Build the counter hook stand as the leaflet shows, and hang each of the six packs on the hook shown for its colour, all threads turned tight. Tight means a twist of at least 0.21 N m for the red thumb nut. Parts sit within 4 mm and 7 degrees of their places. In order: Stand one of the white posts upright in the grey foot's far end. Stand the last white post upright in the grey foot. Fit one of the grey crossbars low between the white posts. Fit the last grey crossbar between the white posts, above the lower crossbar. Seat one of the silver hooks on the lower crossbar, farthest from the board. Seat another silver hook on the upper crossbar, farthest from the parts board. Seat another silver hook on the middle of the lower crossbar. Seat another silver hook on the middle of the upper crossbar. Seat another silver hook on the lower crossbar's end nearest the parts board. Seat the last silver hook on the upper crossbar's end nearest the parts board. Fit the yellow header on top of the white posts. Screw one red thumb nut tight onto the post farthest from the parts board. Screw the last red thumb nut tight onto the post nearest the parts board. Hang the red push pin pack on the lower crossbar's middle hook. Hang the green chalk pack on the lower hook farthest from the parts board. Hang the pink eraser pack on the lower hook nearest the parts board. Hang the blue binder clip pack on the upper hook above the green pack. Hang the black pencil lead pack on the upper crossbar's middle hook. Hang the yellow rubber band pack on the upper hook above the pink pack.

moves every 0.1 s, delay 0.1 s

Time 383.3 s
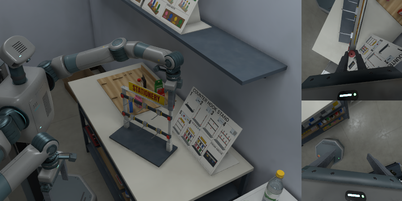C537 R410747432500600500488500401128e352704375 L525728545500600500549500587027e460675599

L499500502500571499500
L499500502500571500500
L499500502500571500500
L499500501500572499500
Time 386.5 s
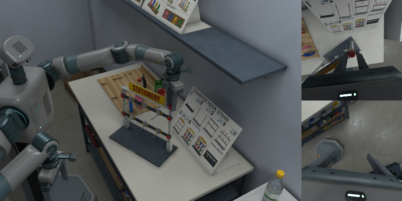C537 R410747432500600500488500401128e351704375 L525729545500600500553500415034e461679599

L499499501500428500500
L499499501500428499500
L499499501500429499500
L498499501499429499500
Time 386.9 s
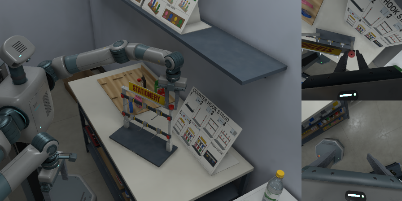C537 R410747432500600500488500401128e351703375 L525729545500600500598500481034e461677599

L498499502499428500500
L499499502499428500500
L499499502500428500500
L499499501500428500500
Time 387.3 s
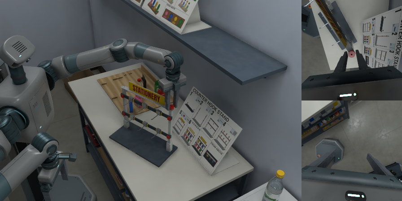C537 R410747432500600500488500401128e351703375 L525729545500600500581500559034e460676599

L498499501500428500500e498494495
L498499501500428500500
L498499501500429500500
L499499501500429500500
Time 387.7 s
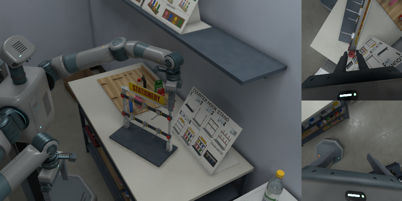C537 R410747432500600500488500401128e351703375 L525729545500600500511500599034e460674599

L499499501500429500500
L499499501500428500500
L499499501500428499500
L498499502500428500500
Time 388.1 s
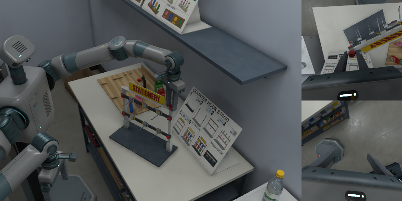C537 R410747432500600500488500401128e351703375 L525729545500600500435500576034e459672598

L498499502500428500500
L499499502500428500500
L499499501500428500500e497493492
L499499501500432500500
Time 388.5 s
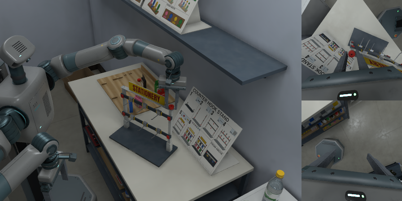C537 R410747432500600500488500401128e351703375 L525729545500600500400500504034e458670598

L498499501500451500500
hold
hold
L499499502500497500480
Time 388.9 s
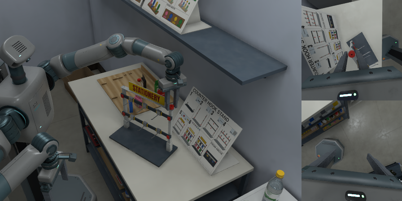C537 R410747432500600500488500401128e351703375 L525729545500600500412500453034e457668597

hold
hold
hold
L498499501500504500500
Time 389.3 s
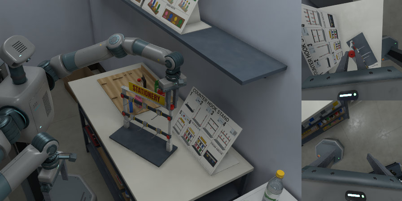C537 R410747432500600500488500401128e351703375 L525729545500600500412500452026e457668597

L498499501500523500500
L498499501500545500500
L499499502500561500500
L499499502500568500500
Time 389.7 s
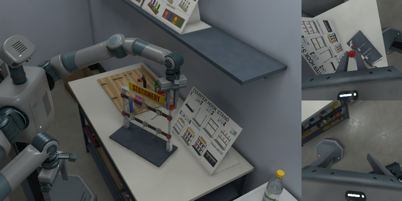C537 R410747432500600500488500401128e351703375 L525729545500600500400500490026e458669597

L499499502500571500500
L498499502500572500500
L498499501500572500500
L498499501500572500500
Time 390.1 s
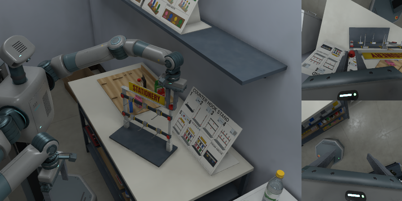C537 R410747432500600500488500401128e351703375 L525729545500600500424500566026e459672599

L499499501500572500500
L499499501500572500500
L499499502500571500500
L499499502500571500500
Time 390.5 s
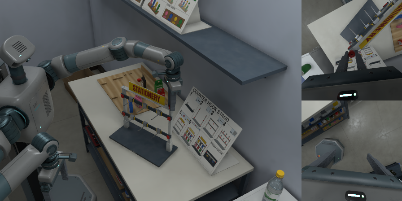C537 R410747432500600500488500401128e351703375 L525729545500600500487500599026e460673599

L498499502500572500500
L498499501500572500500
L498499501500572500500
L499499501500572500500
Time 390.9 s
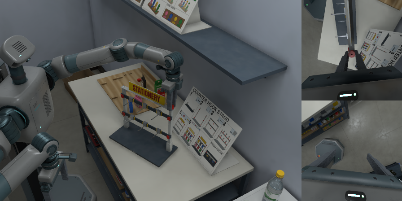C537 R410747432500600500488500401128e351703375 L525729545500600500563500577026e460675599

L499499502500572500500
L499499502500572500500e500503496
L499499502500571500500
L499499501500571500500
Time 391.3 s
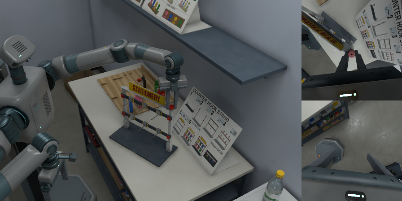C537 R410747432500600500488500401128e351703375 L525729545500600500600500496026e461677599

L499499501500572500500
L498499501500572500500
L498499501500572500500
L498499501500572500500
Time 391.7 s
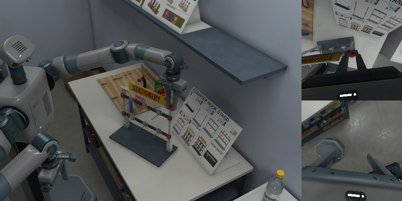C537 R410747432500600500488500401128e351703375 L525729545500600500573500431026e461678599

L499499502500572500500
L499499502500572500500
L499499502500572500500
L498499501500568500500
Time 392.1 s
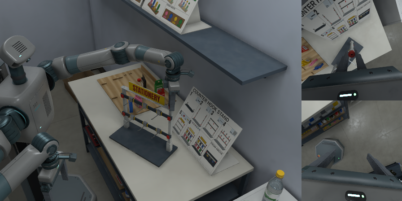C537 R410747432500600500488500401128e351703375 L525729545500600500499500400026e461679599

L498499501500549500500
hold
hold
hold
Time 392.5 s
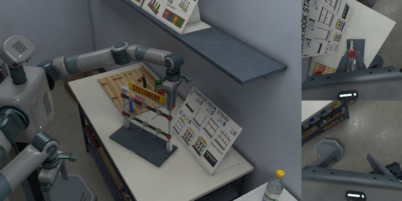C537 R410747432500600500488500401128e351703375 L525729545500600500449500414026e462680599

hold
hold
L499499501500500500510
L499499501500500500508
hold
